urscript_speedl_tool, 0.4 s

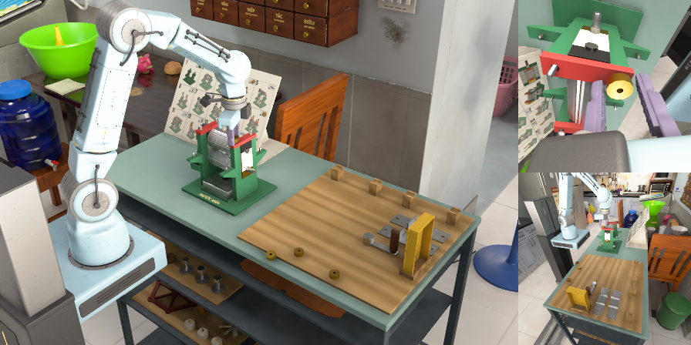R -85 741 1429, 0 100 0, -29 0 -96, 32. Base. Camera 955, -1 52 86, 100 3 0

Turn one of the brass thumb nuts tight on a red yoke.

speedl(in_tool([-0.026, 0.012, 0.000, 0.00, 0.00, -2.00]), a=5)
rq_move(142)
set_base([0.000, 0.000, 0.000])
